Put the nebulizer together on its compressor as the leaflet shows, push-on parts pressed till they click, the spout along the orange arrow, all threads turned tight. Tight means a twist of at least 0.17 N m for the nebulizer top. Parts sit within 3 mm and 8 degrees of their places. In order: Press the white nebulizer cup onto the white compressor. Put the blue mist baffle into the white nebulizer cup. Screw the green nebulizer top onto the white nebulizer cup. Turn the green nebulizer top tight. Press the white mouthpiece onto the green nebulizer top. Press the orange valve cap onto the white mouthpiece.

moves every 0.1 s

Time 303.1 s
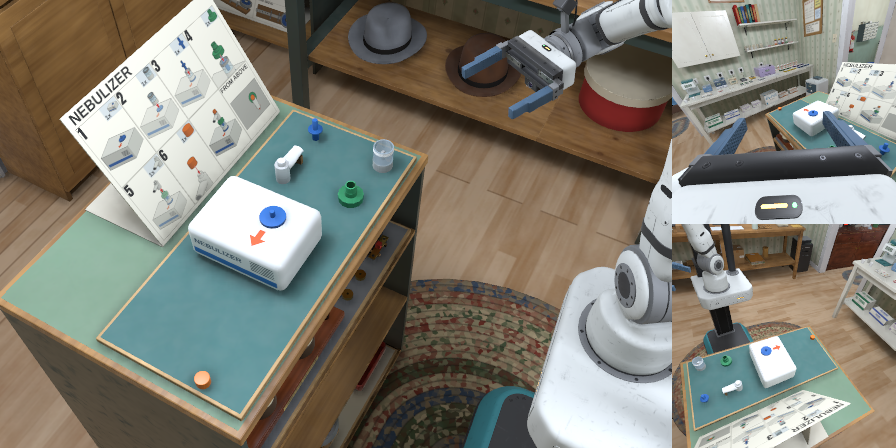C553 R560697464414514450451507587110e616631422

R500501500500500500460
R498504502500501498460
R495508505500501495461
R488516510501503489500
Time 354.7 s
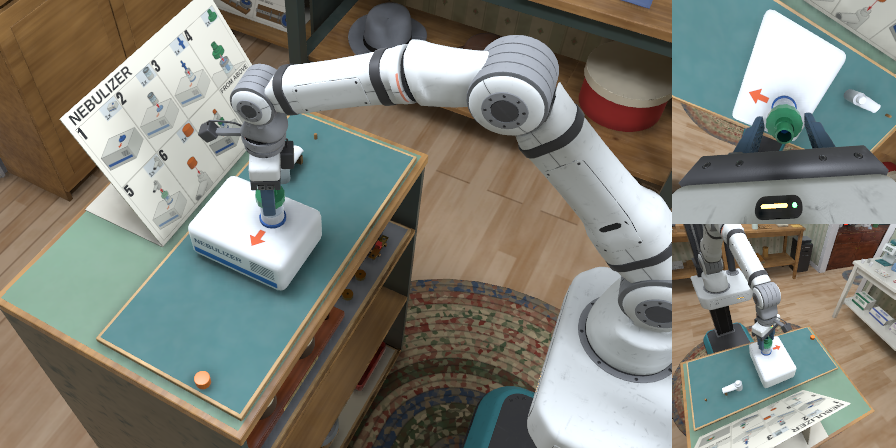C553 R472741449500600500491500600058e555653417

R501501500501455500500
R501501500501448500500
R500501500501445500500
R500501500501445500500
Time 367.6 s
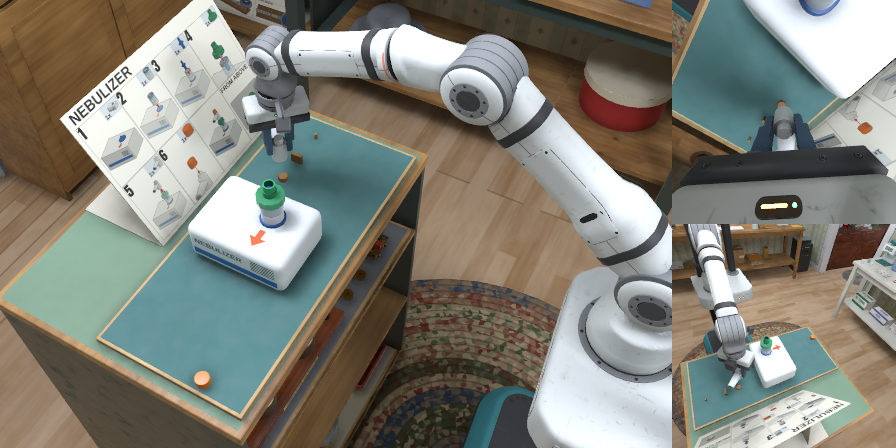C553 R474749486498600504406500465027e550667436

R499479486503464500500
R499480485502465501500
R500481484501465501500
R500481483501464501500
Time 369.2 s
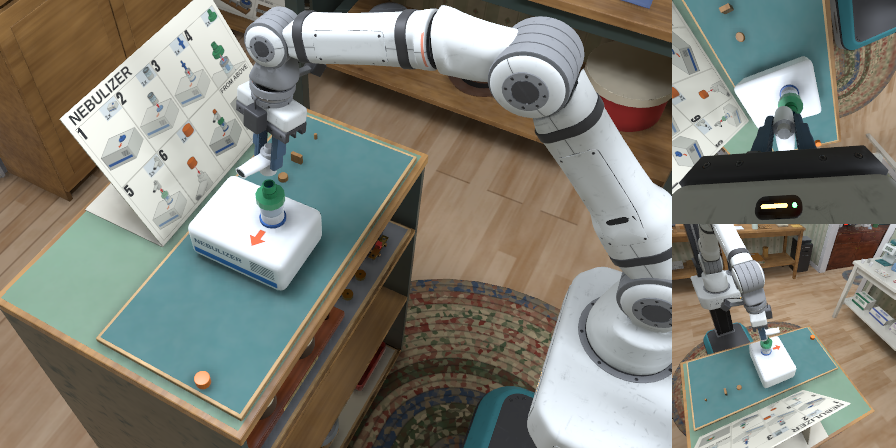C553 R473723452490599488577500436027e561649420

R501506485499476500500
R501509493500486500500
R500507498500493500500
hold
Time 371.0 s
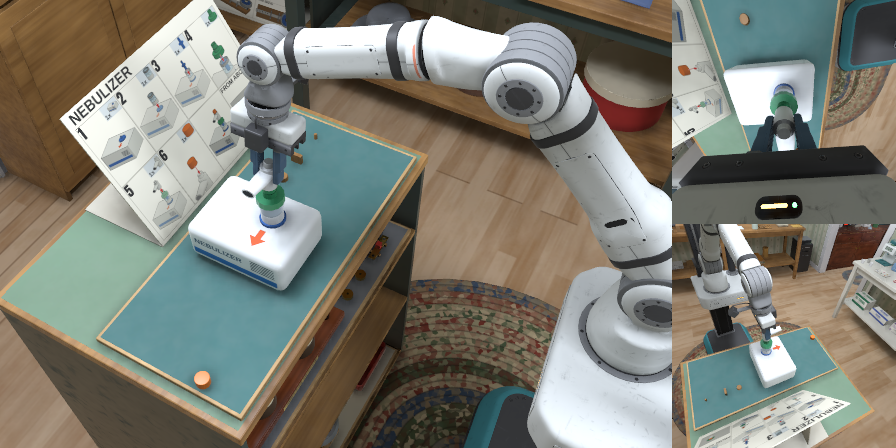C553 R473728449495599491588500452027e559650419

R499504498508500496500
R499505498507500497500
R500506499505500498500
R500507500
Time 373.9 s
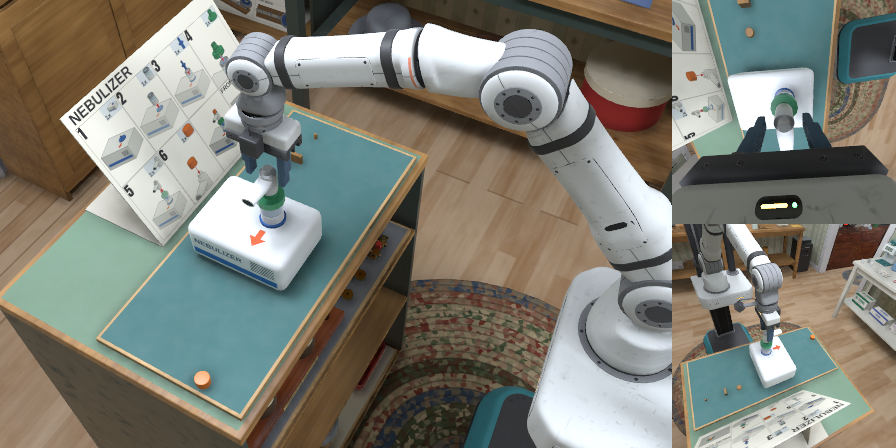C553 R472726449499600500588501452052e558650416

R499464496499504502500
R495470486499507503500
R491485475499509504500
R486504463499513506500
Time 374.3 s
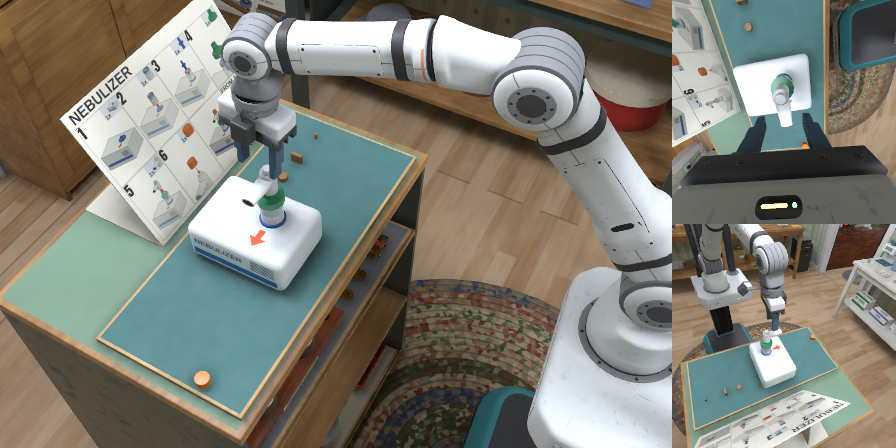C553 R470715441494600499582504443052e560648413

R482517456498515507500
R482526453497516508500
R482531454496517508500
R483533455496517508500
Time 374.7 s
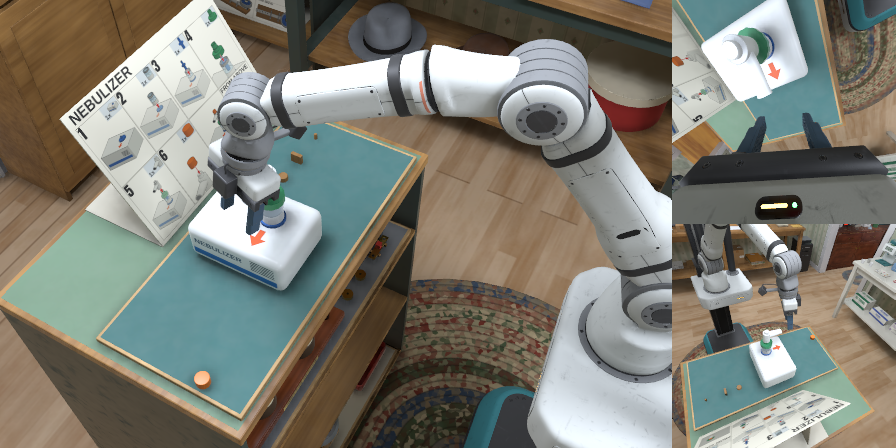C553 R462726422483599499565510424052e560646406

R483534456496517508500
R483536457495516508500
R483537458494516508500
R484537459494516508500
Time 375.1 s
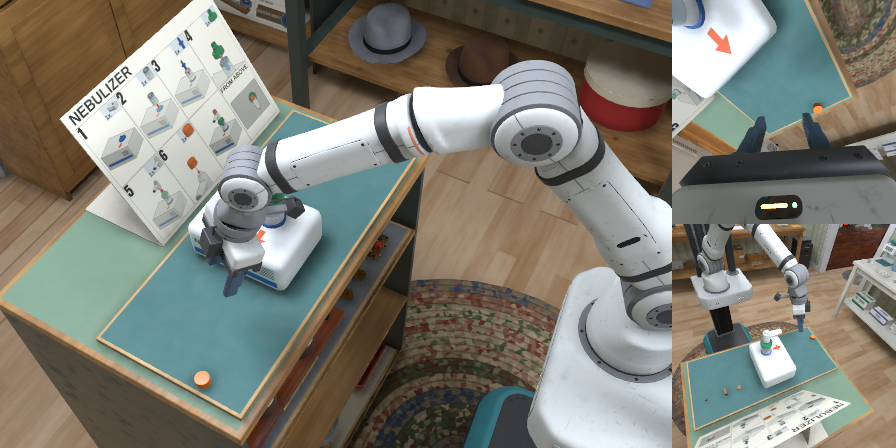C553 R455741405472596498543511410052e557648399

R484538460494516508500
R484538460493516508500
R485538461493515508500
R486537463493514507500
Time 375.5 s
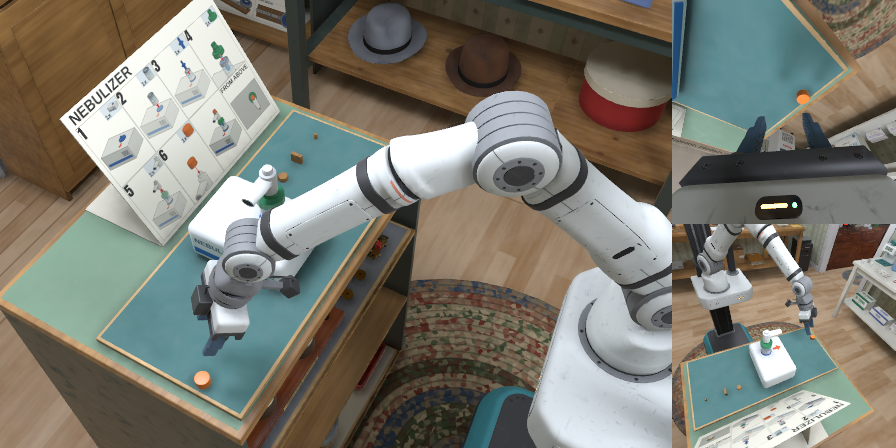C553 R448757388461592497521506402052e551653392

R487535468493513506500
R491527477494510505500
R495518487496506504500
R498508494
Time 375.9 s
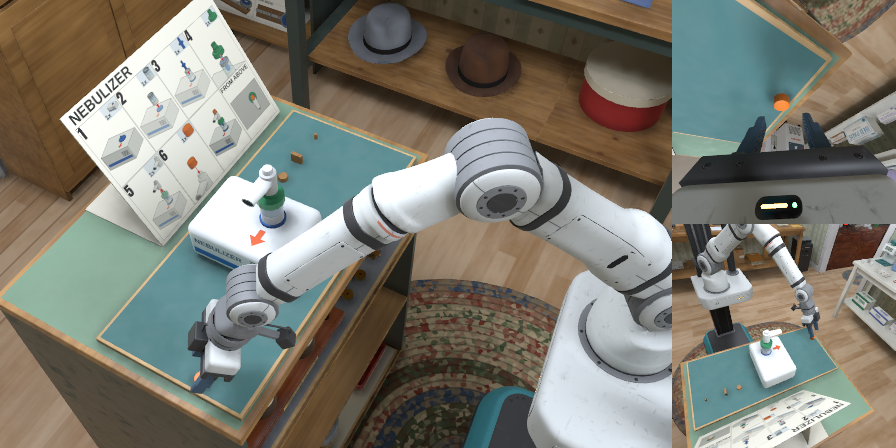C553 R444766380455589496508500400052e545659387

hold
hold
hold
hold
R500505502
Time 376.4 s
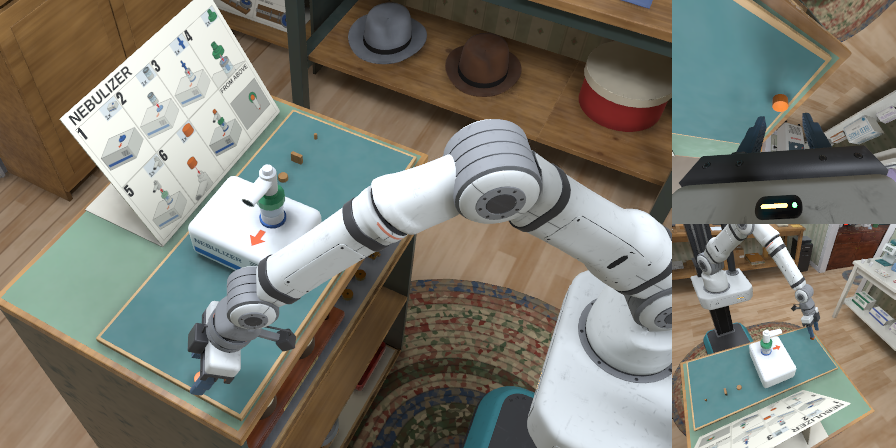C553 R444767379454589496508500400052e545659387

R500510503
R500516503
R500518502500500499500
R500516501
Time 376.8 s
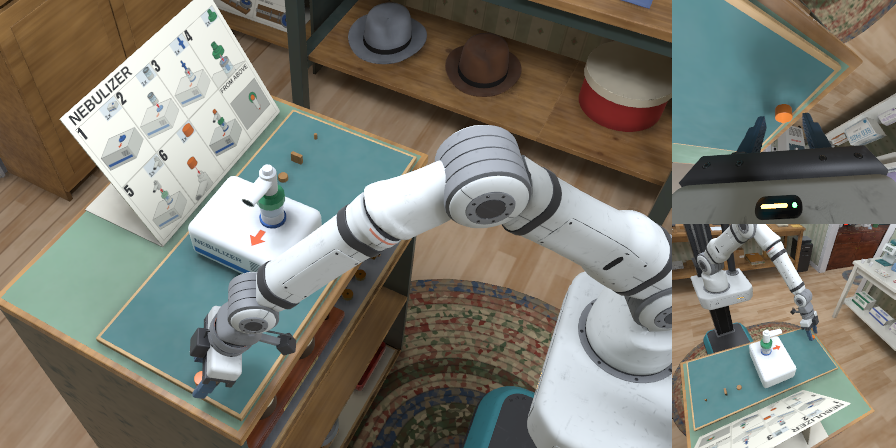C553 R444773381455589496508500400052e543662387

R500511501
R500506500
hold
hold
R500501500500500500460
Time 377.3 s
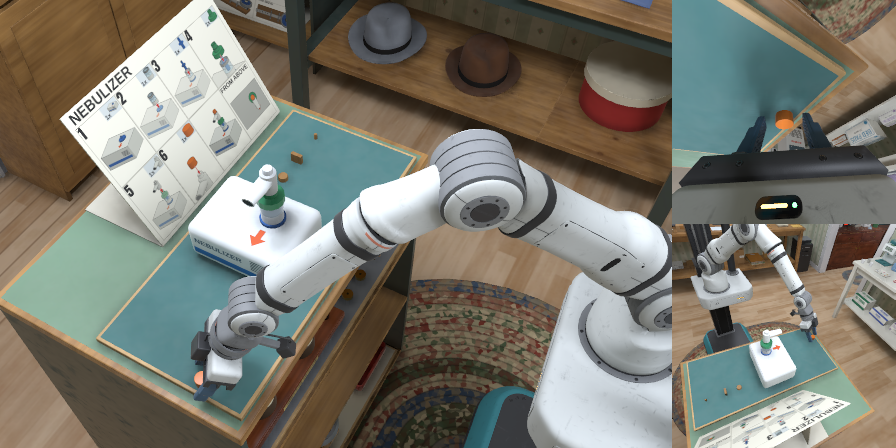C553 R444775381455589496508500400052e541663387

R500500500500500500460
R500501500500500500460
R500501500500500500460
R500501500500500500462
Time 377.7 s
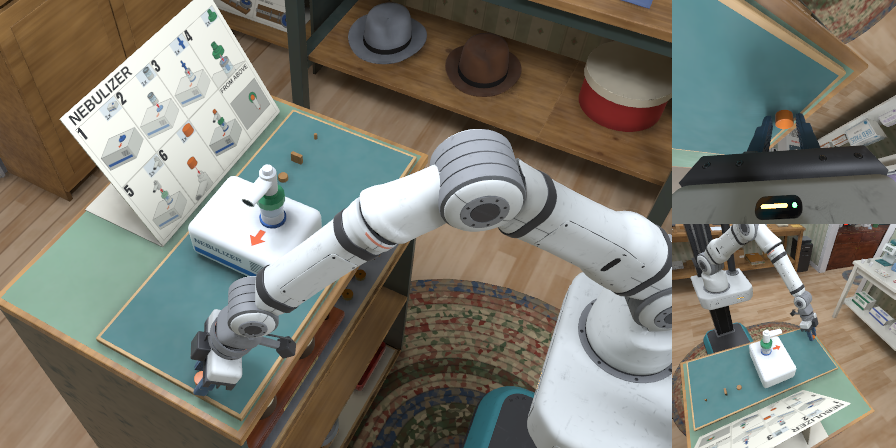C553 R444775381455589496508500400029e541664387

hold
hold
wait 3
R501494500
R501485501500501500500
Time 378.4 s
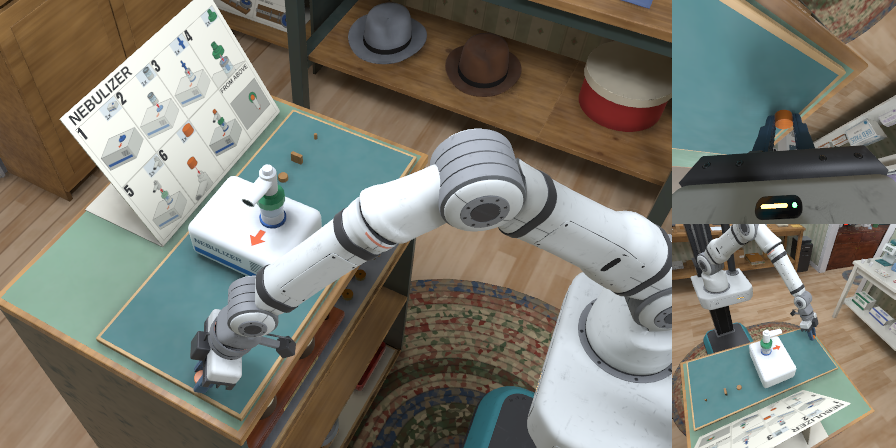C553 R444774381455589496508500400024e542663387

R502471504500503500500
R503460509500504500500
R506453516500505500500
R509452522500505500500
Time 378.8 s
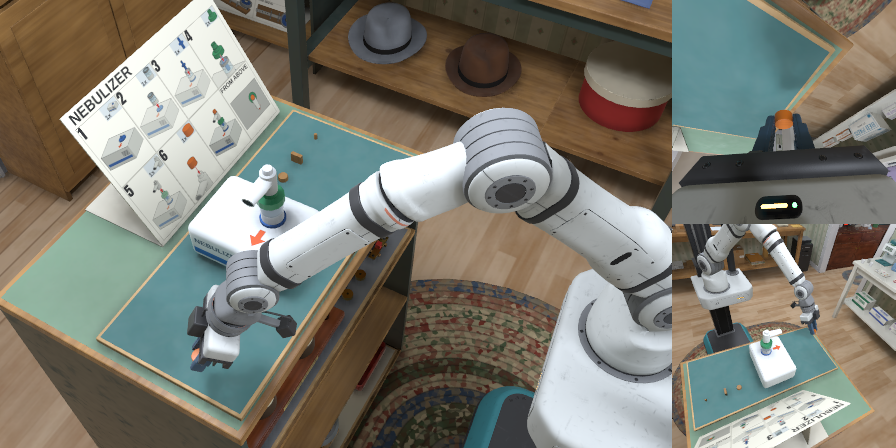C553 R446758384455589499503500400024e549655389

R511454528500505500500
R512457532500505500500
R514460535500506500500
R515463537500506500500
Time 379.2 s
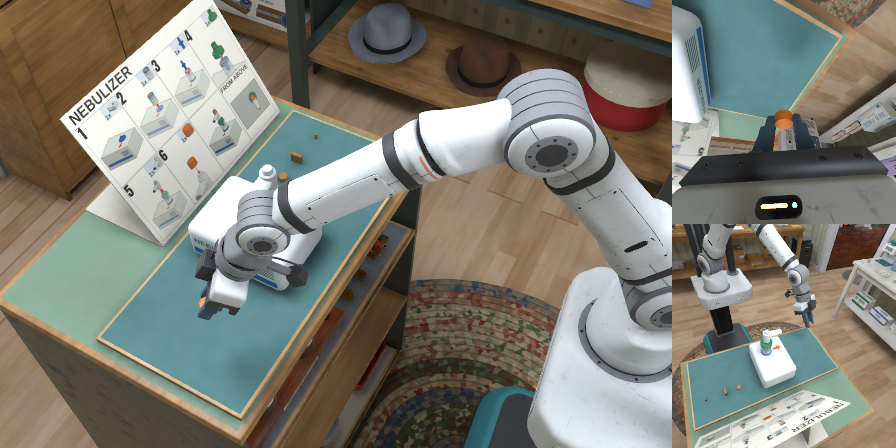C553 R451740397455589502495499400024e560646394

R516466540501506499500
R516468542501505499500
R516470543500505500500
R517472545500506500500
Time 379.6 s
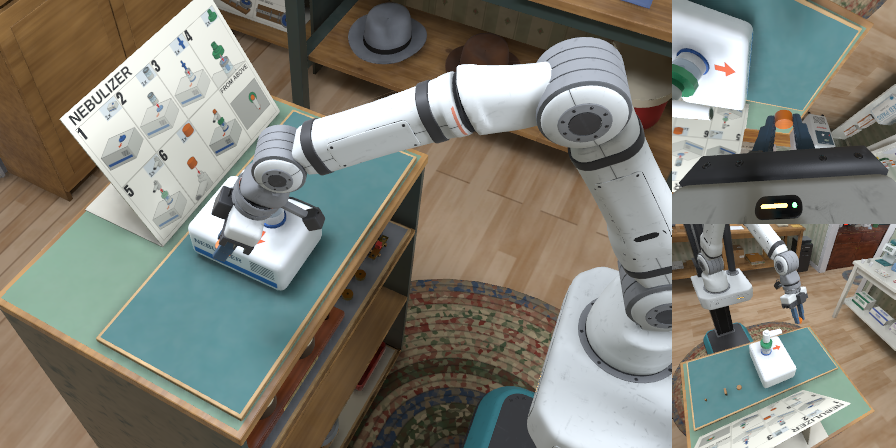C553 R458725414455589505487500401024e569640399

R518474546500506500500
R519477547501505500500
R520482549501505500500
R519487549500506500500
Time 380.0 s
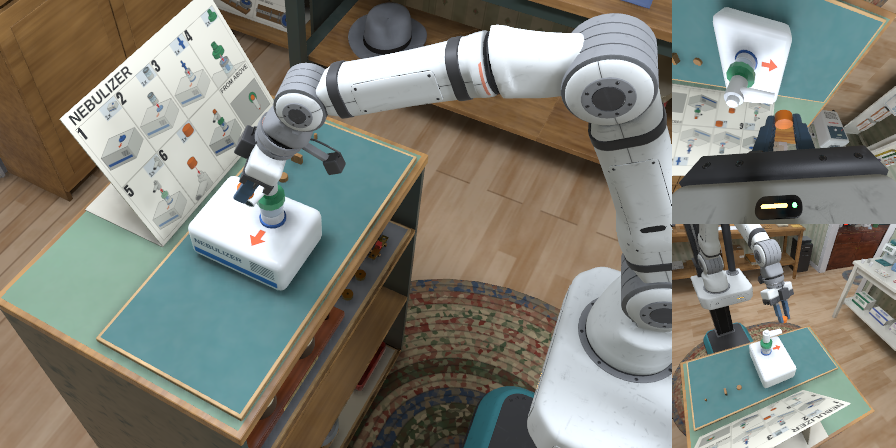C553 R466715434456589509480500402024e577636405

R517498544500505499500
R514508535500504500500
R508514521501503500500
R504513509501502500500
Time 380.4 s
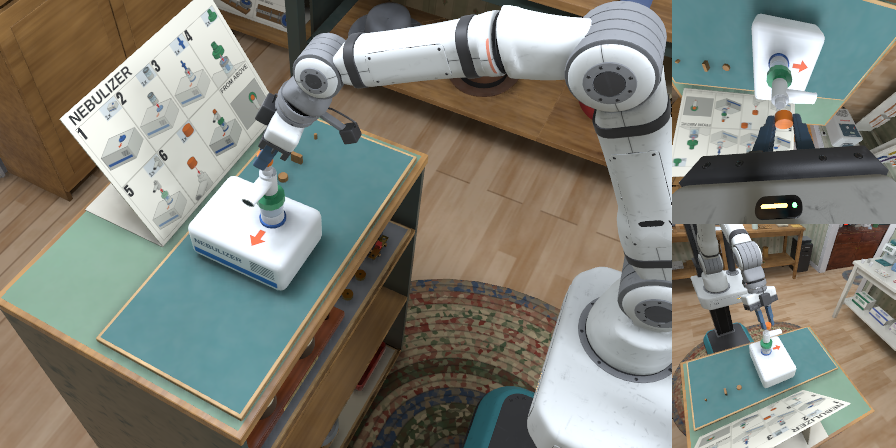C553 R471717449456589511474500403024e579636409

R501509502
hold
hold
R500501499
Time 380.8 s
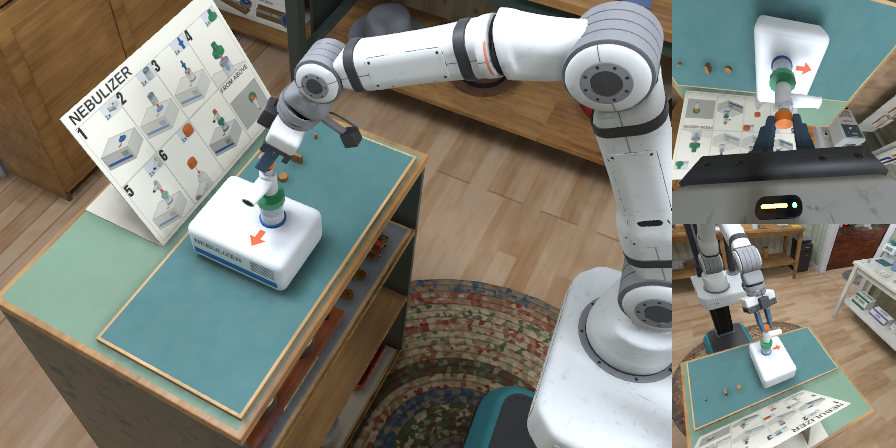C553 R472719449457589512473500404024e578636409

hold
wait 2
R500502500
R500504500
R500506499
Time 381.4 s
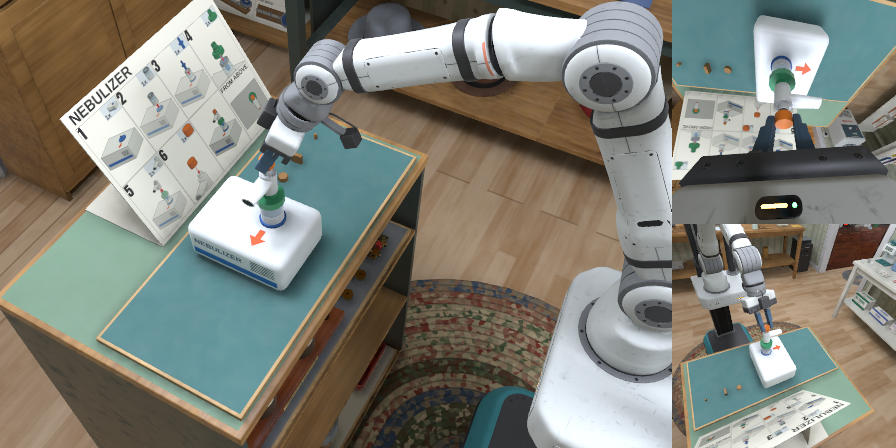C553 R472719449457589512473500404024e578636409

R500507499
R500507500
R500506500
R501506500
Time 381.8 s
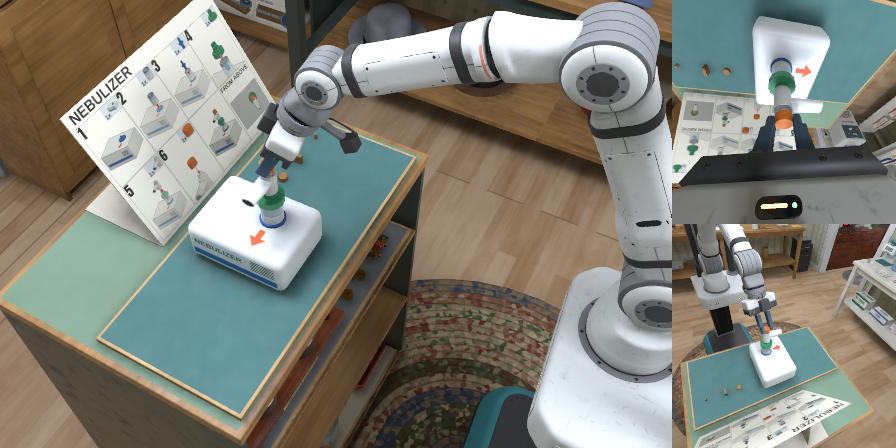C553 R471721449457589512473500404024e577637409

R501506500
R500506500
R500506500
R501506500
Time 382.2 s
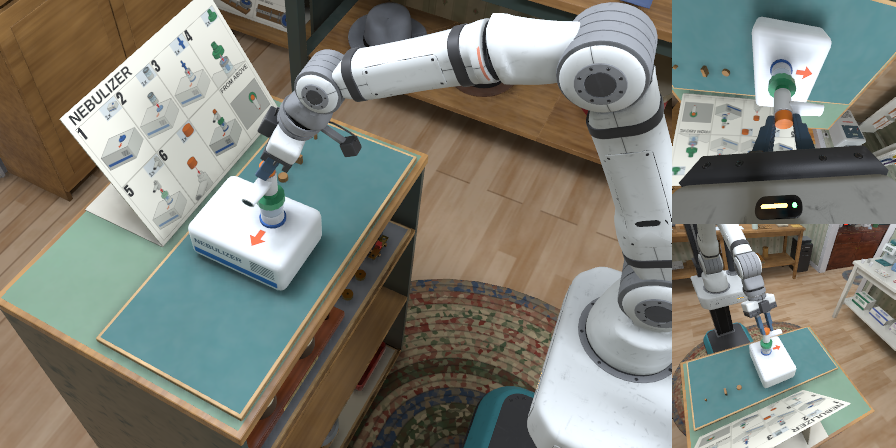C553 R471723449456589512473500404024e577637410

R501509500
hold
R501509500
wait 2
R501505500
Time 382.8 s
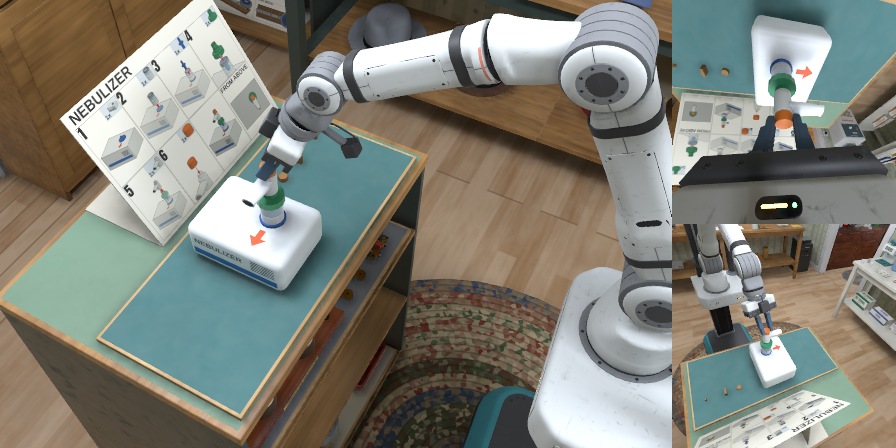C553 R471723449455589513473500404024e577637410

R501501500
R501500500
hold
hold
R501499500
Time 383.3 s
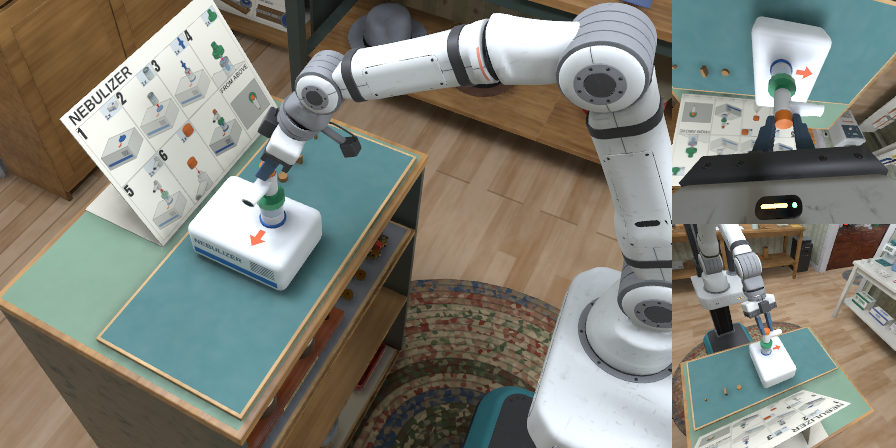C553 R471723449456589512473500404024e577637410

R501498500
hold
hold
R501501500
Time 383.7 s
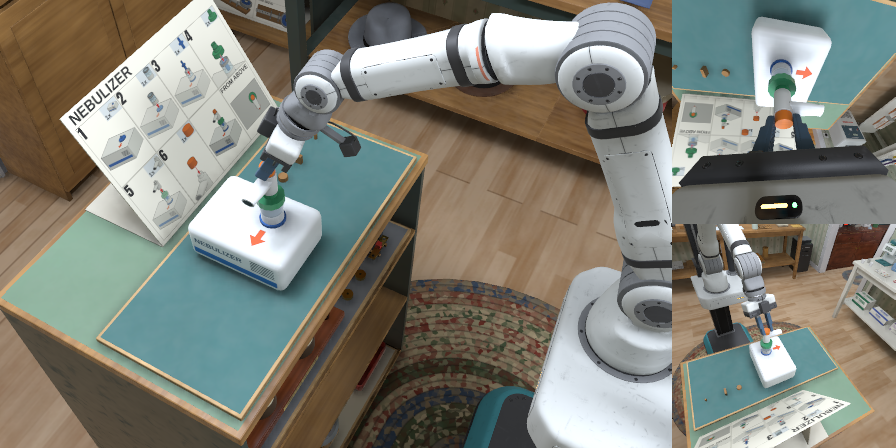C553 R471723449457589512473500404024e577637410

hold
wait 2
R501501500500500500520
hold
hold
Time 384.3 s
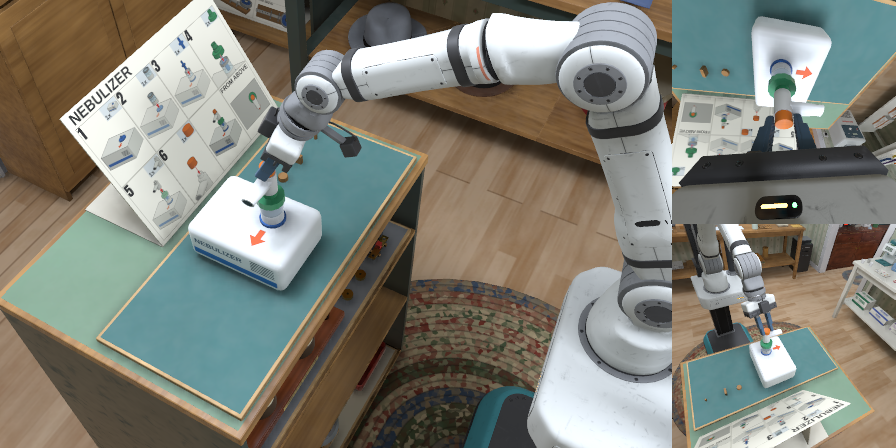C553 R471723449456589512473500404031e577637410

hold
hold
hold
R500498500
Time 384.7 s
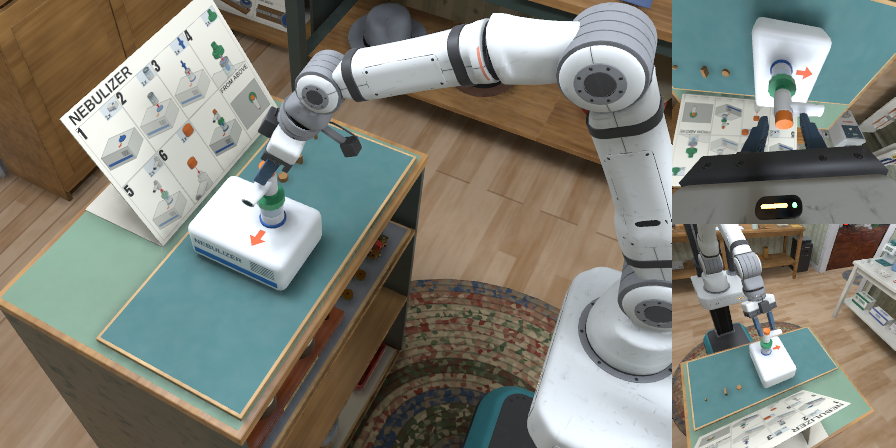C553 R471723449456589512473500404044e577637410

R500492500
R503483499
R510474496
R519468493
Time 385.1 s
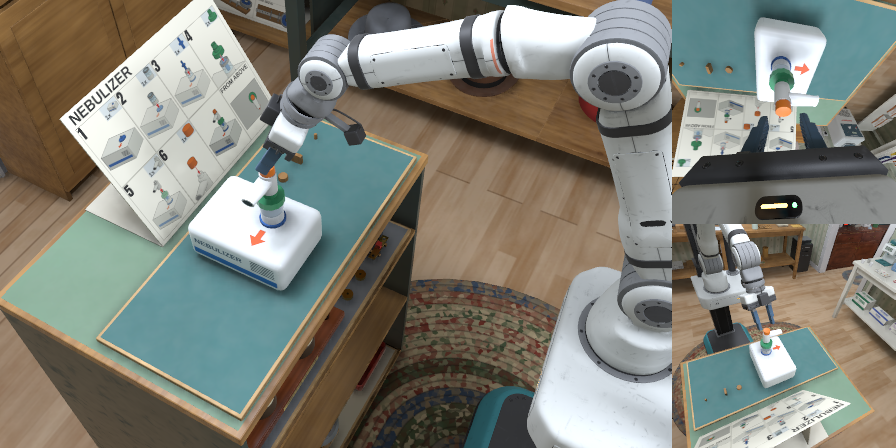C553 R474715448456589512473500404044e580635408

R529467489
R535471487
R536476487
R531482489
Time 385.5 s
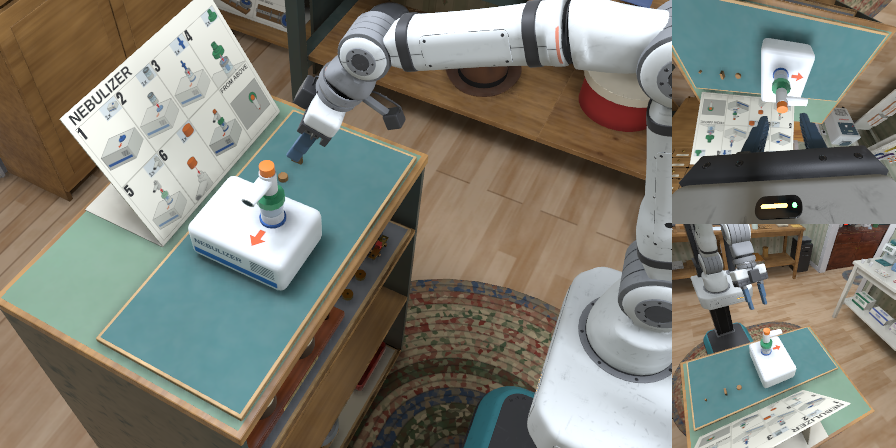C553 R488703443456589512473500404044e596630403

R522488492
R513494495
hold
hold
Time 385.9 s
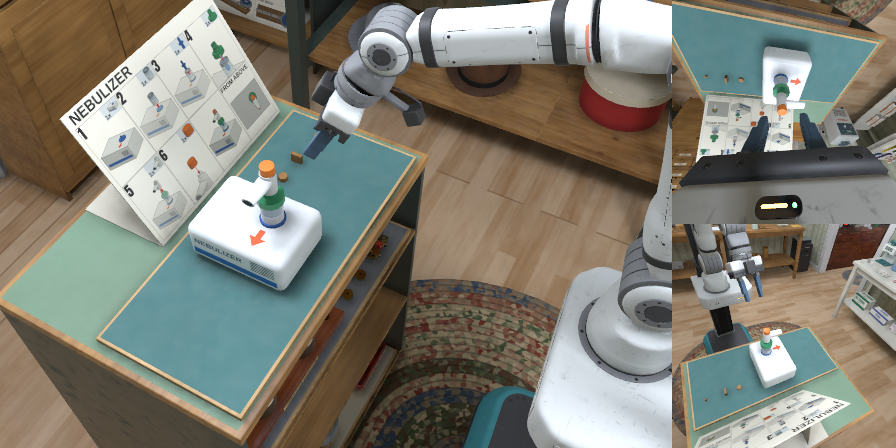C553 R493700441456589512473500404044e602628400

hold
R500501500
hold
hold
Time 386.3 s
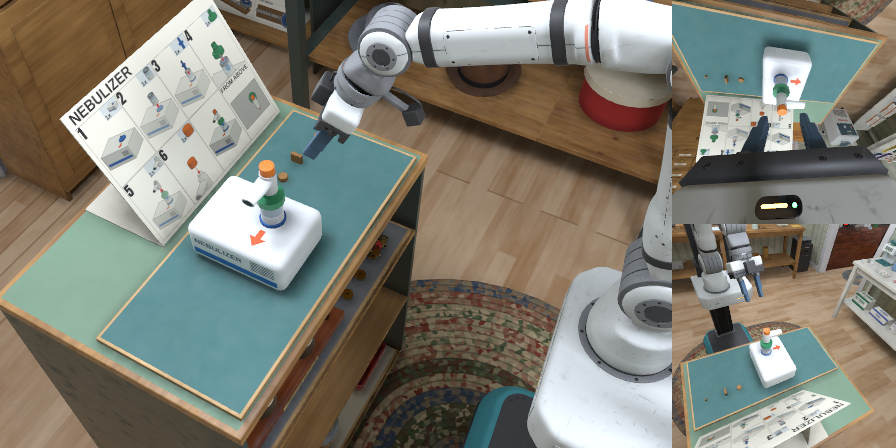C553 R493700441456589512473500404044e602628400

hold
hold
hold
hold
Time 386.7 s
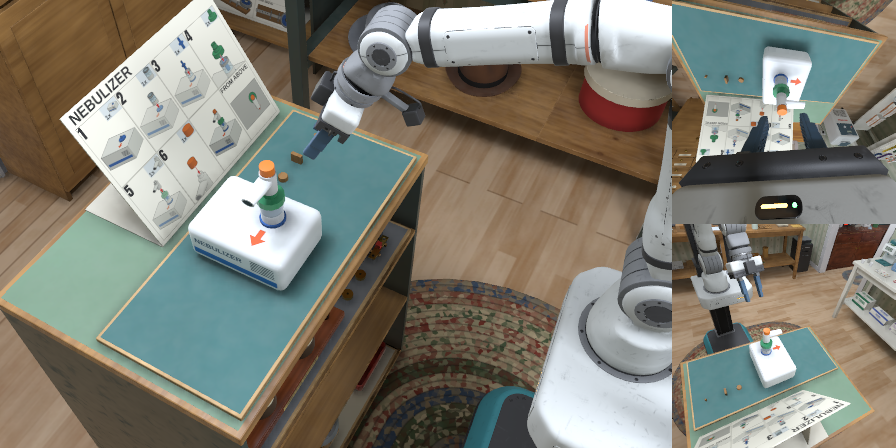C553 R493700441456589512473500404044e602628400

done
